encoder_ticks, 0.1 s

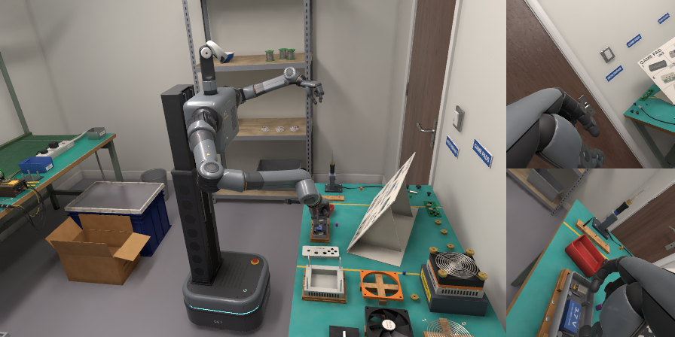R joints 27 67 -40 96 100 -51 -66, 561 -282 54, 18 0 -98, 20 98 3, 28, tips 17 16 108, 27 77 109, 6 44 74, -13 40 65. L joints -23 71 37 103 -72 52 151, 498 421 355, 37 -22 -90, -86 27 -42, 7, tips 16 -29 124, 25 -63 125, 6 -44 75, -13 -40 67. Torso joints 692. Base. Camera 647 -1534 910, -24 87 -44, 97 23 -8
2360,2813,1597,3146,3187,1467,1294,28,17,16,108,27,77,109,6,44,74,-13,40,65,1782,2856,2471,3217,1231,2639,3766,7,16,-29,124,25,-63,125,6,-44,75,-13,-40,67,692,0,0,2048

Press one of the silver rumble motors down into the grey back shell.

2358,2814,1599,3146,3189,1467,1292,27,17,15,108,27,76,109,6,44,74,-13,40,66,1781,2855,2472,3217,1231,2640,3766,7,16,-29,124,25,-62,125,6,-44,74,-13,-41,66,692,0,0,2048
